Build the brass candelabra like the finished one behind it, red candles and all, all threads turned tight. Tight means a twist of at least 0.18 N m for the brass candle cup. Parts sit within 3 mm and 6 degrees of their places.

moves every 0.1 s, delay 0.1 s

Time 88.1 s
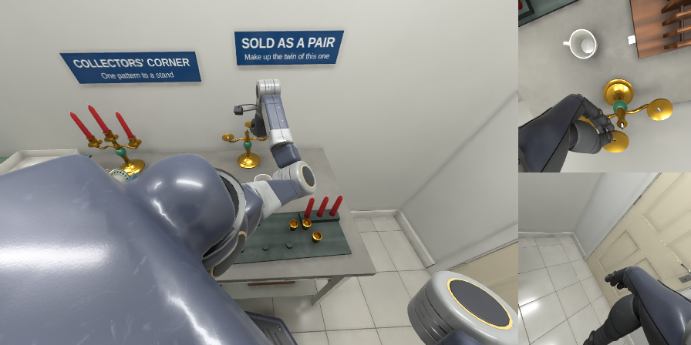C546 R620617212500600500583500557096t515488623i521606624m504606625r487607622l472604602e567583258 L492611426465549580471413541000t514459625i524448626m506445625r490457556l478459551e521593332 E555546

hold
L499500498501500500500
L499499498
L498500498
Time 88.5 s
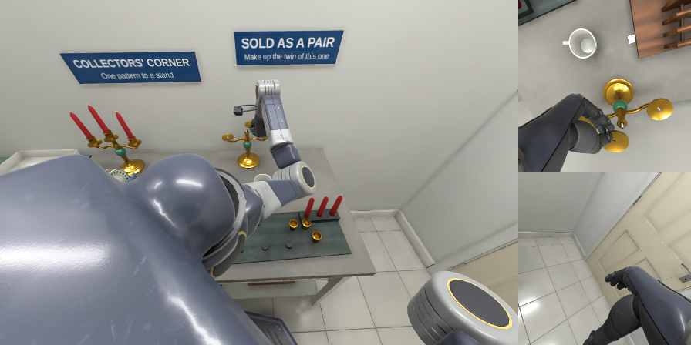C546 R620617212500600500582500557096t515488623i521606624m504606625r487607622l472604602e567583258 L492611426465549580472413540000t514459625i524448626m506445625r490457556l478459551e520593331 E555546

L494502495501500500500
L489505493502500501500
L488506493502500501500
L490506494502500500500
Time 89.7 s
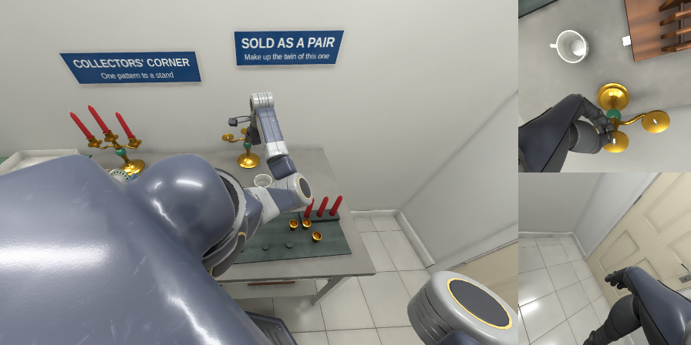C546 R620617212500600500582500557096t515488623i521606624m504606625r487607622l472604602e567583258 L487618424465546582472412538000t514459625i524448626m506445625r490457556l478459551e519600328 E555546

hold
Lm500503499
L500498498
hold
hold
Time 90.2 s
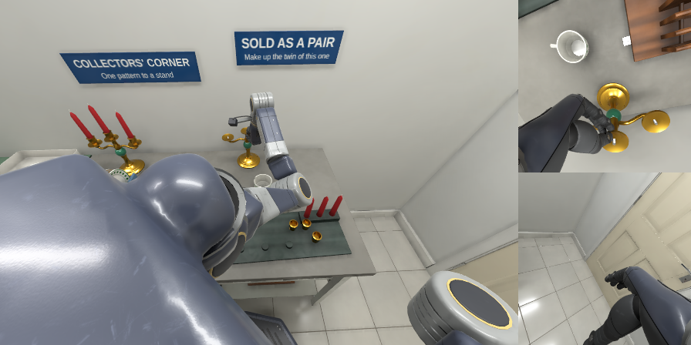C546 R620617212500600500583500557096t515488623i521606624m504606625r487607622l472604602e567583258 L487618423465546582472412538000t514459625i524448626m506445625r490457556l478459551e519600328 E555546

Lt501492498i499505498m500503499
Lt501496499i500502499m500501499
Lt500501500i500499500m500499500
Lt500501500i500498500m500498500
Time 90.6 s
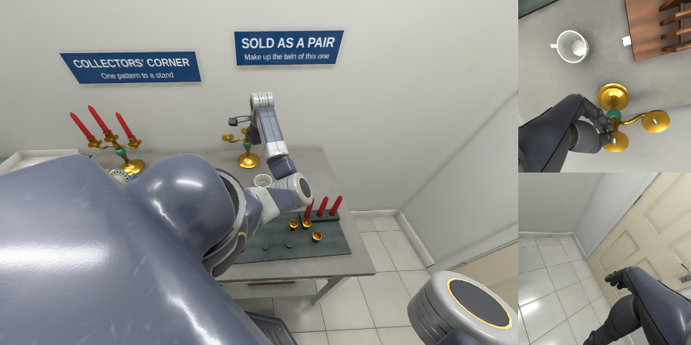C546 R620617212500600500583500557096t515488623i521606624m504606625r487607622l472604602e567583258 L487618424465546582472412538000t514460625i524448626m506444625r490457556l478459551e519600328 E555546

Lt500503500i500497500m500497500
Lt500504500i500496500m500496500
Lt501507500i499491500m500494500r500501502l500501501
Li500493500m500497500r500502506l501502505
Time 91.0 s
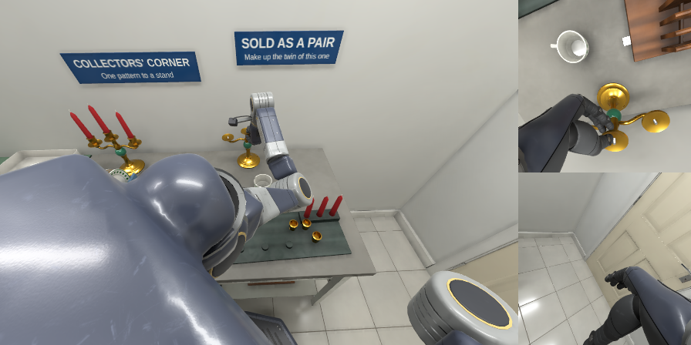C546 R620617212500600500583500557096t515488623i521606624m504606625r487607622l472604602e567583258 L487618423465546582472412538006t514464625i524444626m506441625r490457556l478459551e519600328 E555546

Lr500501504l500501504
Lr500503505l500501503
Lr500502504l500500502
Li500501500
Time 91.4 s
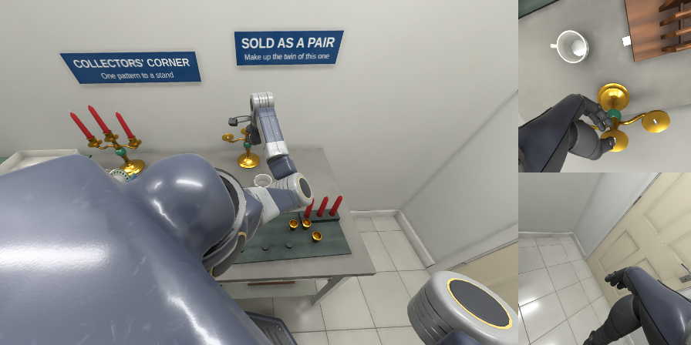C546 R620617212500600500583500557096t515488623i521606624m504606625r487607622l472604602e567583258 L487618423465546582472412538015t515468625i524438626m506438625r490460561l478460555e519600328 E555546

hold
Lr500500502l500500502
hold
Li500499500
L502499493t500509500i500491500m500491500r500499501l501500501
L506498486t500516500i500484500m500484500l501500501
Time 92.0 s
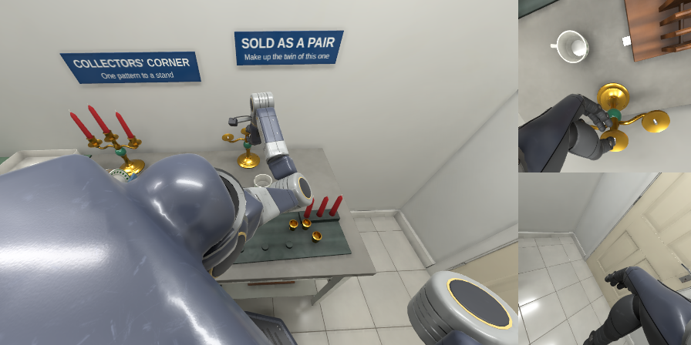C546 R620617212500600500583500557096t515488623i521606624m504606625r487607622l472604602e567583258 L487618423465546582472412538015t515468625i524438626m506438625r490461565l478460558e519600328 E555546

L509491481
L510482479l500500501e512498490
L511479475
L514480471
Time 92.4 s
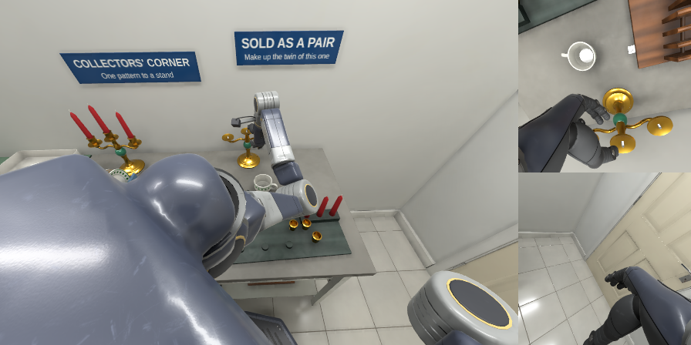C546 R620617212500600500583500556096t515488623i521606624m504606625r487607622l472604602e567583258 L491613415465546582472412538046t515484625i524423626m506423625r490460566l479460559e522602323 E555546

L513484473
L510489478
L505494487
L501498495
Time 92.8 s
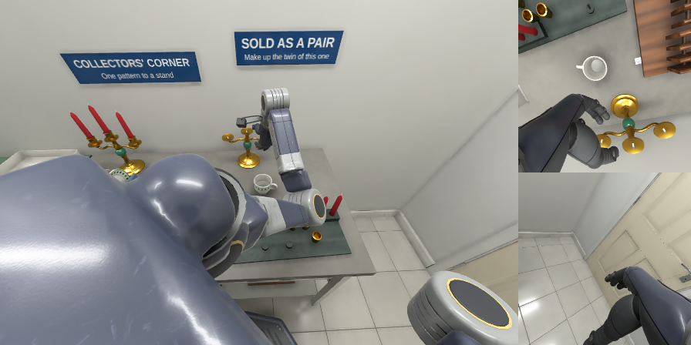C546 R620617212500600500583500556096t515488623i521606624m504606625r487607622l472604602e567583258 L496607405465546582472412538047t515484625i524423626m506422625r490460566l479460559e526603317 E555546

hold
hold
hold
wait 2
L499498500501499500500
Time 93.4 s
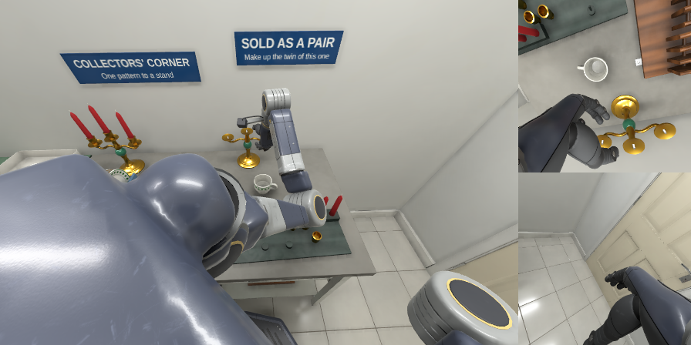C546 R620617212500600500583500557096t515488623i521606624m504606625r487607622l472604602e567583258 L496607405465546582472412538047t515484625i524423626m506422625r490460566l479460559e526603317 E555546

L499495501502498499500
L499491501504496497500
L499486502506494496500e497501504
L499483503507493495500e493503506
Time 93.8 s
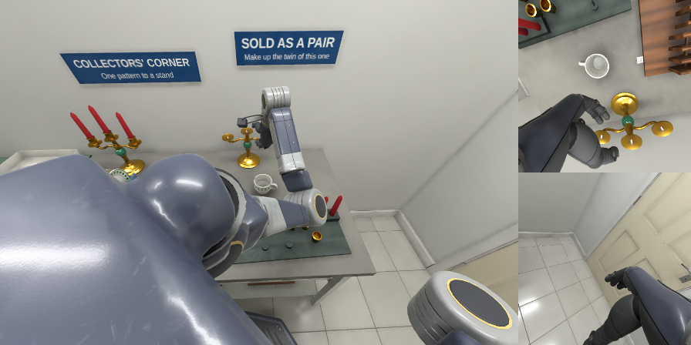C546 R620617212500600500583500557096t515488623i521606624m504606625r487607622l472604602e567583258 L496605405463544582468411533047t515484625i524423626m506422625r490460566l479460559e527603317 E555546

L499480504509491494500e492503506
L500477504511490492500e492502506
L501474503512490491500e491503507
L502471503513489489500e489503509
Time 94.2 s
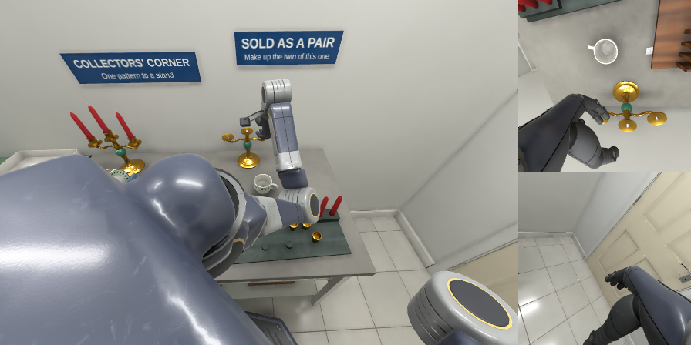C546 R620617212500600500583500556096t515488623i521606624m504606625r487607622l472604602e567583258 L496596408455536582455412515047t515484625i524423626m506422625r490460566l479460559e523604320 E555546

L504469502514488487500e488503510
L507469501514489486500e487503510
L510468499515490485500e485504510
L513468497515490483500e484504510
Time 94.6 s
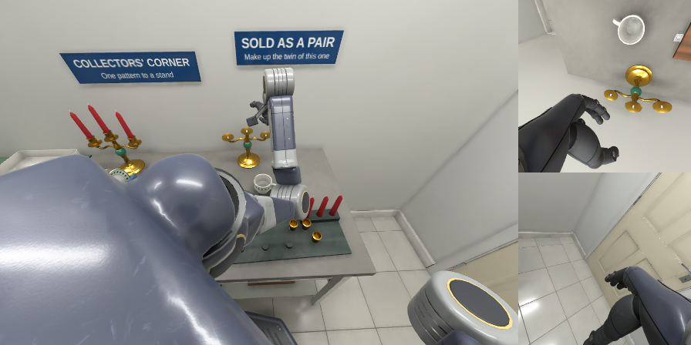C546 R620617212500600500583500557096t515488623i521606624m504606625r487607622l472604602e567583258 L498582409448529580438422488047t515484625i524423626m506422625r490460566l479460559e518605324 E555546

L516470494514491481500e483504510
L520472492514493480500e481504510
L523476490512495479500e480504509
L526479487510497478500e479503509
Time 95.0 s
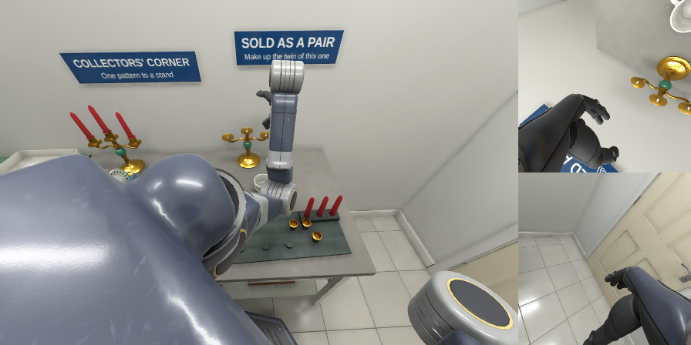C546 R620617212500600500583500556096t515488623i521606624m504606625r487607622l472604602e567583258 L506569406446528579422448466047t515484625i524423626m506422625r490460566l479460559e511606329 E555546

L530483484509498477500e478503509
L533490481506500477500e478504508
L535496478503502478500e478503508
L536502474500503478500e477502507
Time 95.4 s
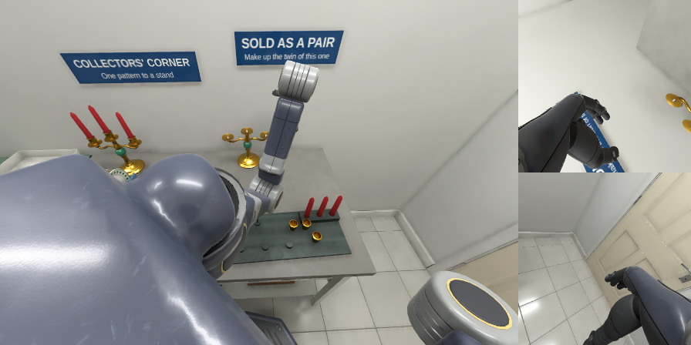C546 R620617212500600500582500557096t515488623i521606624m504606625r487607622l472604602e567583258 L520564399456537582410480460047t515484625i524423626m506422625r490460566l479460559e501607333 E555546

L536508471497504479500e477502506
L534514469494504480500e478502505
L533520466491504481500e479501504
L531525463488504482500e479501503
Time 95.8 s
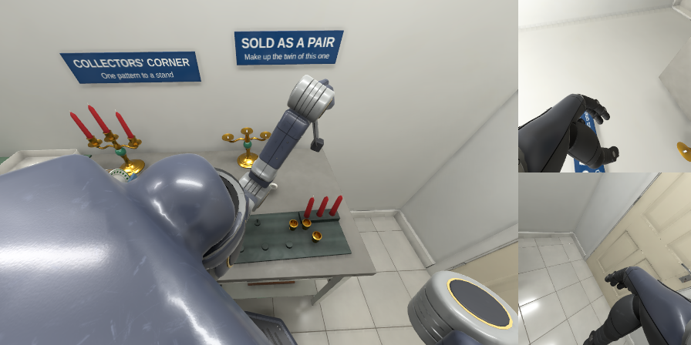C546 R620617212500600500583500557096t515488623i521606624m504606625r487607622l472604602e567582258 L537569387474552581406506466047t515484625i524423626m506422625r490460566l479460559e492608336 E555546

L527529461485504484500e479501503
L522532460483503486500e480500502
L518534459482502488500e481500501
L514535458481501490500e482500500
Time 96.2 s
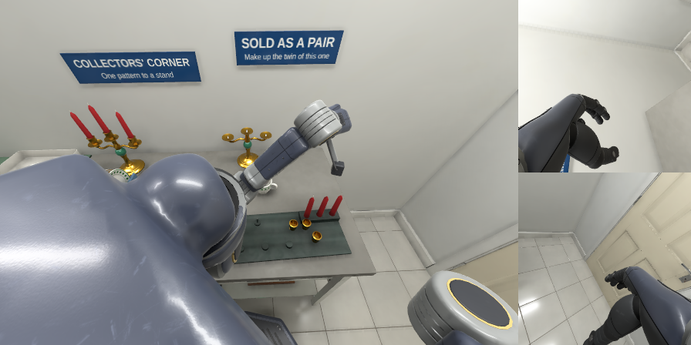C546 R620617212500600500583500556096t515488623i521606624m504606625r487607622l472604602e567583258 L549584369492573568408519467047t515484625i524423626m506422625r490460566l479460559e482609337 E555546

L510535458480500491500e484500500
L506533459480498493500e485500500
L502532460480497495500e486499500
L499530462481497496500e487499499
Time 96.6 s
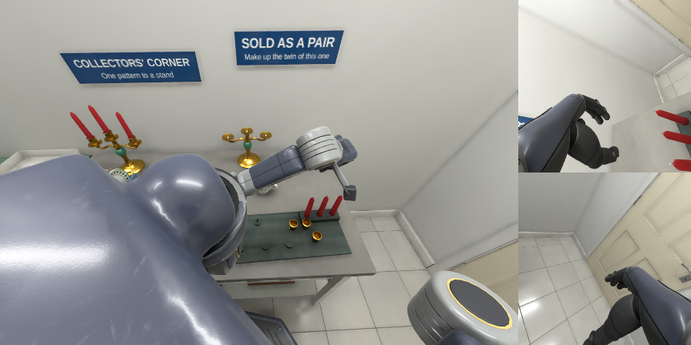C546 R620617212500600500583500556096t515488623i521606624m504606625r487607622l472604602e567583258 L553600350500590544410520460047t515484625i524423626m506422625r490460566l479460559e475609337 E555546

L496527464482497498500e488500499
L495523467483496499500e491499500
L494520470485496499500e491499499
L494517474487496500500e492500499
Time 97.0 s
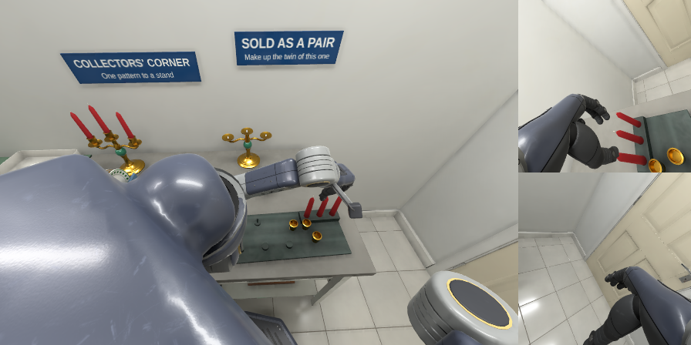C546 R620617212500600500583500557096t515488623i521606624m504606625r487607622l472604602e567583258 L552612334502598519413511452047t515484625i524423626m506422625r490460566l479460559e469609336 E555546

L494514478489496501500e494500500
L494511482491497501500e495500500
L495508486493498500500e495500499
L497505490495499500500e498500499
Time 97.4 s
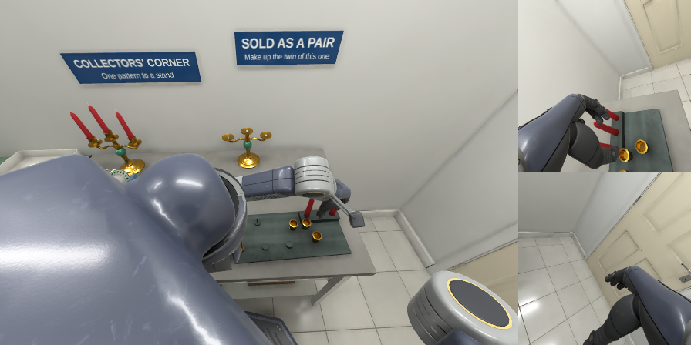C546 R620617212500600500582500557096t515488623i521606624m504606625r487607622l472604602e567583258 L549618325500600503416502446047t515484625i524423626m506422625r490460566l479460559e466609336 E555546

Le500499500
L499500498
hold
hold
L499508499
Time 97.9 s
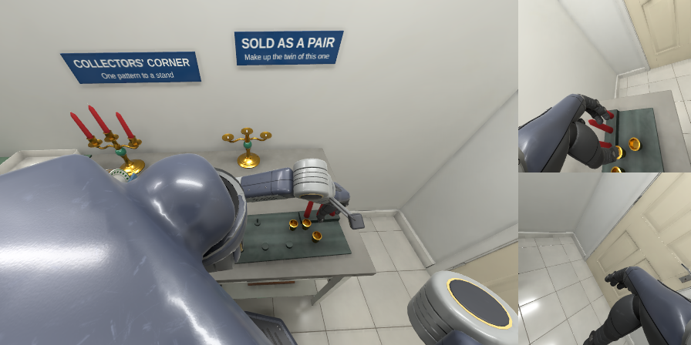C546 R620617212500600500583500557096t515488623i521606624m504606625r487607622l472604602e567583258 L548619323500600500416500446047t515484625i524423626m506422625r490460566l479460559e465609336 E555546

L499519499
L499530500
L499539500e478513478
L499542499e478510479
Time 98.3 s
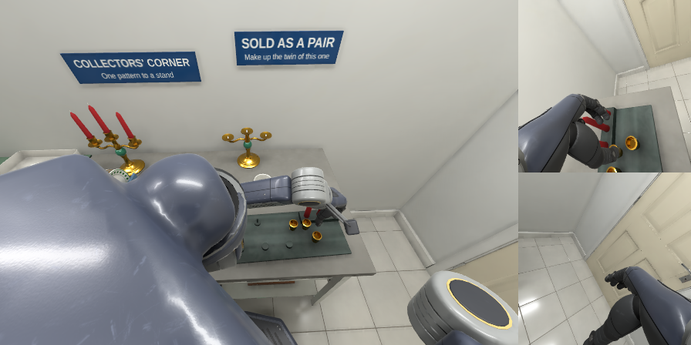C546 R620617212500600500583500557096t515488623i521606624m504606625r487607622l472604602e567583258 L548627323500600500416500446047t515484625i524423626m506422625r490460566l479460559e460613330 E555546

L498540500e481507482
L498531500500499500500e487505487
L499521499e493502492
L500510499500500500500e497500496
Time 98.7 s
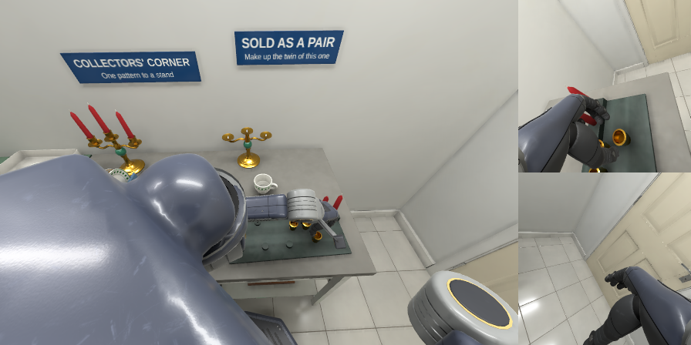C546 R620617212500600500583500556096t515488623i521606624m504606625r487607622l472604602e567582259 L548644324500600500416500445047t515484625i524423626m506422625r490460566l479460559e452616323 E555546

Le500500499
hold
hold
L499508499
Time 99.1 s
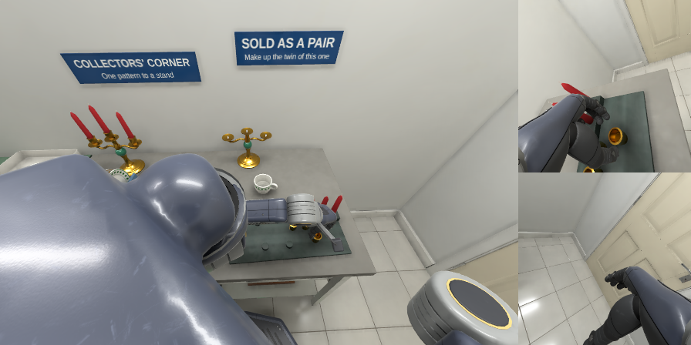C546 R620617212500600500582500557096t515488623i521606624m504606625r487607622l472604602e567583259 L548647324500600500416500445047t515484625i524423626m506422625r490460566l479460559e451617322 E555546

L499517499
L500519499
L500516500
L499509499
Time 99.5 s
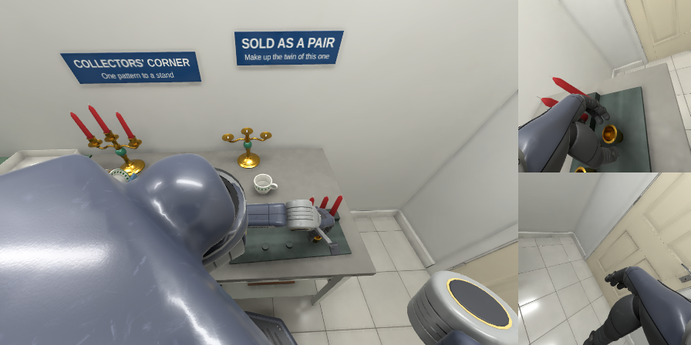C546 R620617212500600500583500557096t515488623i521606624m504606625r487607622l472604602e567583259 L548653324500600500416500445047t515484625i524423626m506422625r490460566l479460559e449617320 E555546

hold
hold
hold
Lt500494500i500506500m500504500
Lt500493500m500505500
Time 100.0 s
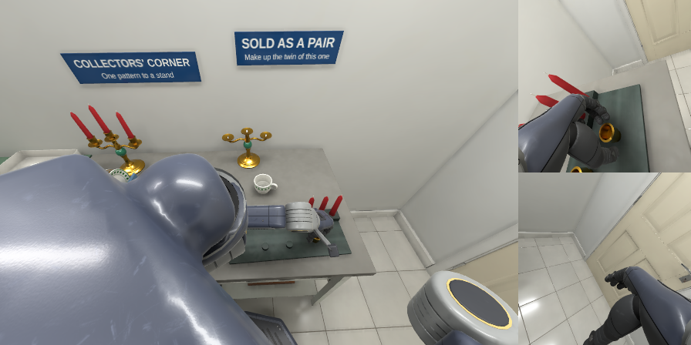C546 R620617212500600500583500557096t515488623i521606624m504606625r487607622l472604602e567583259 L548655324500600500416500445047t515484625i524423626m506422625r490460566l479460559e449617320 E555546

Lt500493500i500507500m500505500
Lt500494499i500507499m500505500
Lt500494499i500507499m500505500
Li500507500m500505500
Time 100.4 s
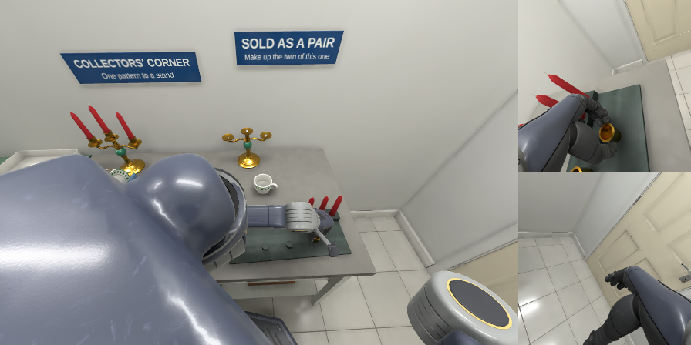C546 R620617212500600500583500557096t515488623i521606624m504606625r487607622l472604602e567583259 L548655324500600500416500445031t515476625i524432625m506429625r490460566l479460559e449617320 E555546

Lt500496500m500505500
Lt500502500i500499500m500505500
Lm500505500
Lm500505500
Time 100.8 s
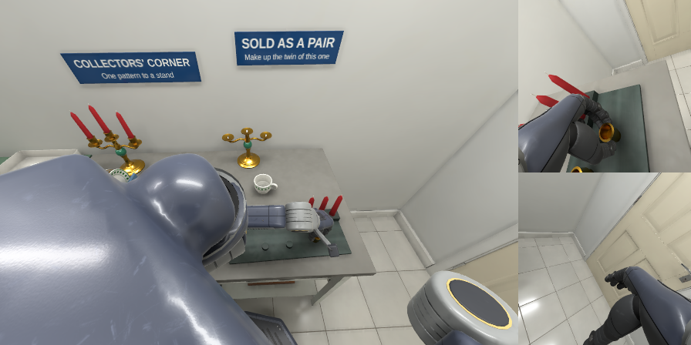C546 R620617212500600500583500556096t515488623i521606624m504606625r487607622l472604602e567583259 L548655324500600500416500445026t514475624i524434626m506435625r490460566l479460559e449617320 E555546

Lm500505500
Lt501498500i500501500m500501500
Lt501493499i499503499m500501499r500500499l500500499
Lr500500497l500500497
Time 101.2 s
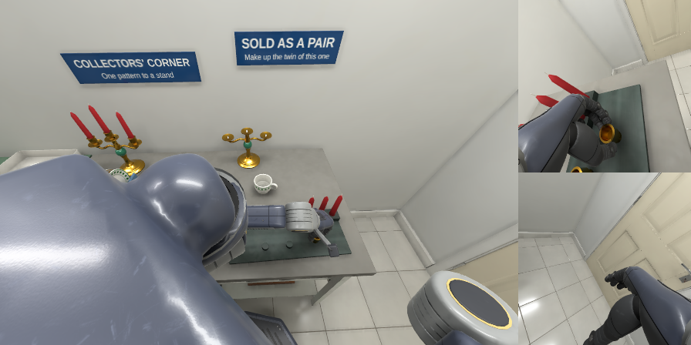C546 R620617212500600500583500557096t515488623i521606624m504606625r487607622l472604602e567583259 L548655324500600500416500445026t515477624i524434625m506438626r490460566l479460559e449617320 E555546

L499498499t500493499i500503500m500502499
L497489498500499500500m500504499r500500497
L494476496500498500500t500494499i500504500r500500497l501499498
L487464492500496500500t500493499i499504499m500505498r500500497l501499498
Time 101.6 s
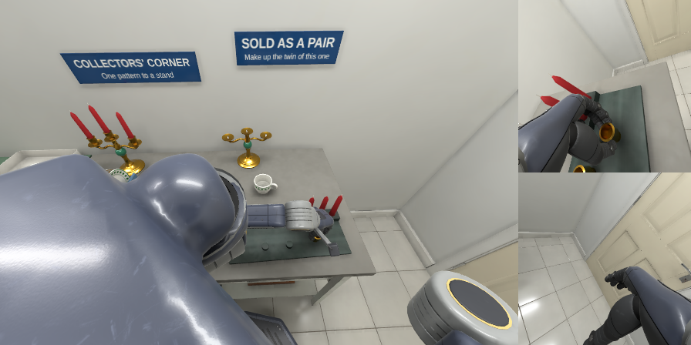C546 R620617212500600500583500557096t515488623i521606624m504606625r487607622l472604602e567583258 L547652323500600500417500444023t515474624i524435626m506437626r490460563l478460556e449617320 E555546

L479456490500493500500t500492499r500500497l501499498
L474455497500490500500t500490498m500505498r500500497l500500498
L472457506500487501500t500489498i499504499l500500498
L472464519500484501500t500489497m500506498r500499497l500500498
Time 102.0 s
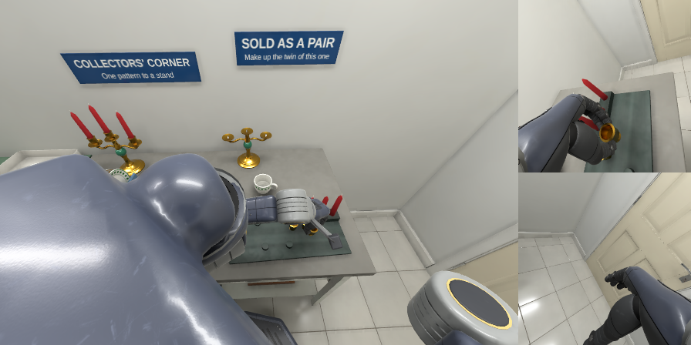C546 R620617212500600500583500557096t515488623i521606624m504606625r487607622l472604602e567583259 L538633322500600500424500435023t515474625i523436625m506438625r490460559l479459554e449617320 E555546

L473472531500482500500i500505498l500499498
L473478538500481500500
L474480540500481501500e496491510
L476483542501481501500i499504499r499499499e496489513
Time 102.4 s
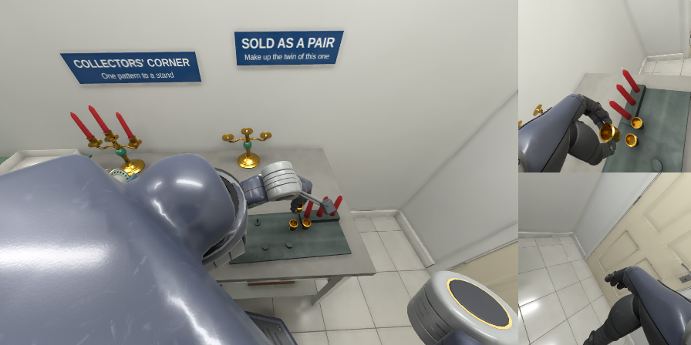C546 R620617212500600500582500557096t515488623i521606624m504606625r487607622l472604602e567583258 L527622336500600499444500417022t514474624i524436625m507438626r490459557l478459552e449617320 E555546

L477485543501481500500e496489511
L477486543500481500500e496490511
L476487544500482501500e496488511
L477488545501482501500t501489498r500498499l500500499e497487512
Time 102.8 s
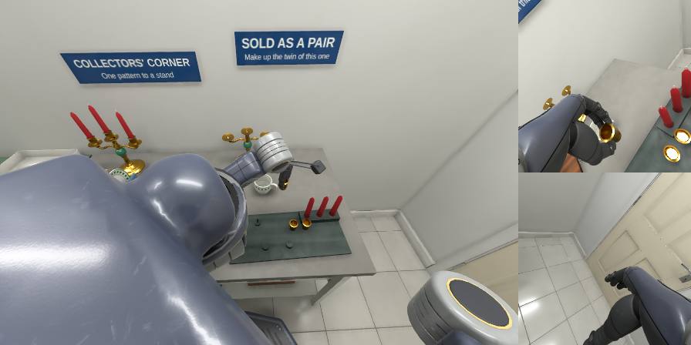C546 R620617212500600500583500557096t515488623i521606624m504606625r487607622l472604602e567583258 L517615355500600499470499405022t514474624i524436625m507438626r490458556l478458551e447612325 E555546

L477489545501481500500e498487513
L478490545501481500500e499487514
L479490545501481500500e501485514
L480490544501482500500e503485514
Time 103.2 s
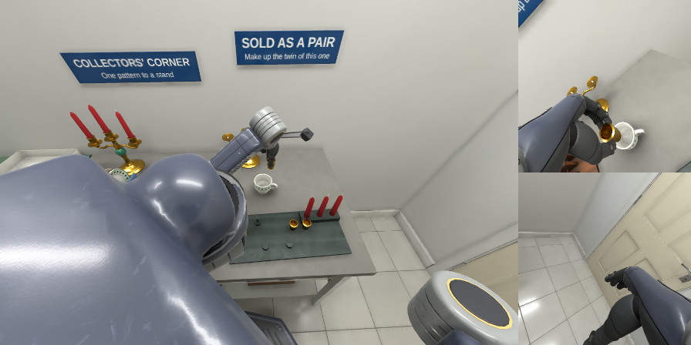C546 R620617212500600500582500557096t515488623i521606624m504606625r487607622l472604602e567583258 L507611376500600499498499400022t515474624i524436625m507438626r490457556l478458551e446606330 E555546

L480491542501482500500e503485514
L481491540501481500500
L482491538501481500500
L483493536500481501500
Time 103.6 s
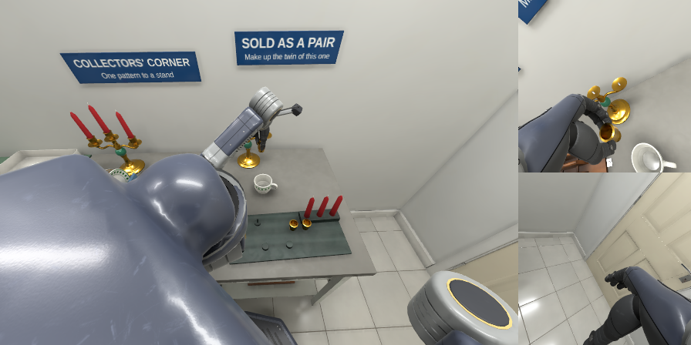C546 R620617212500600500583500557096t515488623i521606624m504606625r487607622l472604602e567583258 L499607395500600500526499404022t515474624i524435625m507438626r490457556l478458551e448599337 E555546

L484493534500482501500
L485493532501482500500e510482514
L486494530501481500500e511482514
L487495528501481500500e515483514
